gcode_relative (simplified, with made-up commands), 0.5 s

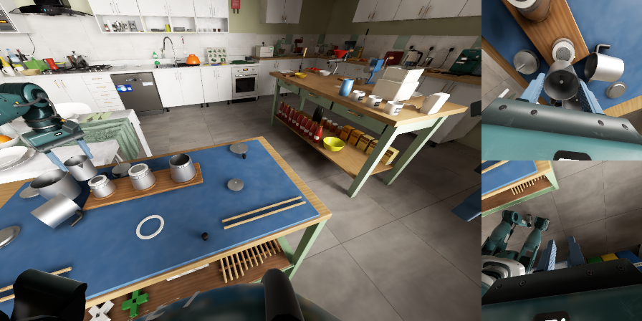R 331 -317 1094, -1 1 -100, 44 -90 -1, 25. L 421 631 978, -1 1 -100, -96 27 1, 63. Base. Head 11 39. Camera 114 16 1311, 77 15 -62, 19 -98 0

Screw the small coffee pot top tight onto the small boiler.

T2 G91 G1 X-5.5 Y-34.9 Z-13.7 A0.0 B0.0 C0.0 S53.4
